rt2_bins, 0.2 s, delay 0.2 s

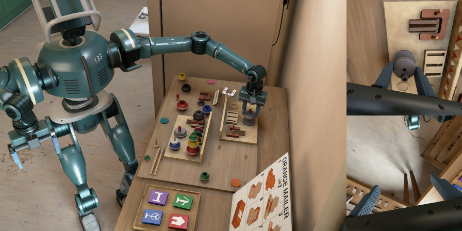R 392 -278 262, 0 0 -100, 0 100 0, 110. L 447 598 79, 0 0 -100, -85 -53 0, 45. Base. Camera 1287 -308 1088, -65 39 -65, 53 85 -2

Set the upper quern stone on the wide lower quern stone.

0 128 128 128 128 128 128 0 128 128 126 129 129 128 162 128 128 128
